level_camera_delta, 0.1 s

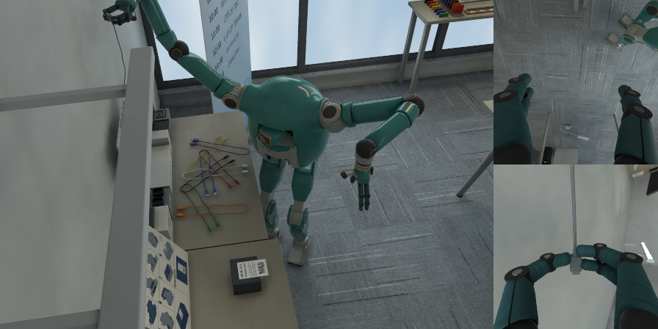R -575 764 1658, -43 20 -88, 90 1 -44, 9, tips 0 -15 130, 12 8 130, -12 13 131. L 380 1317 1203, 0 100 -1, -12 1 99, 126, tips 0 75 145, 12 -74 147, -12 -74 147. Base. Camera 2312, -3 69 73, 100 5 0

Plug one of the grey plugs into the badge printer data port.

R500500500500500500491t500512493i500492496m500489495 L500500500
